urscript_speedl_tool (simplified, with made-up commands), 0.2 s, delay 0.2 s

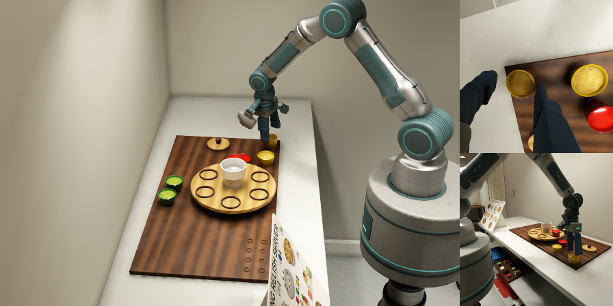R 122 1099 1862, 7 99 11, -51 13 -85, 67. Base. Camera 2026, 0 53 85, 100 0 0

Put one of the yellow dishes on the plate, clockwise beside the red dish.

speedl(in_tool([0.003, 0.001, 0.041, -0.01, -0.03, -0.05]), a=5)
rq_move(64)
set_base([0.000, 0.000, 0.00])
